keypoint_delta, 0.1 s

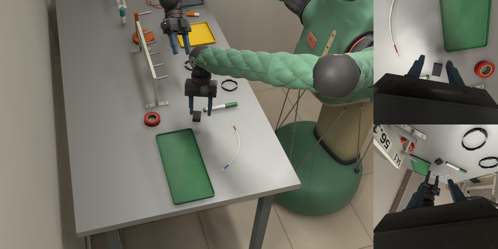R -27 1038 1354, 21 61 -76, 69 46 56, 58. L 41 1143 1134, -1 97 -24, -99 2 12, 54. Camera 2021, -1 73 68, 100 1 0

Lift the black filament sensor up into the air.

R481493536498518510527476492 L487526527500498495500499502
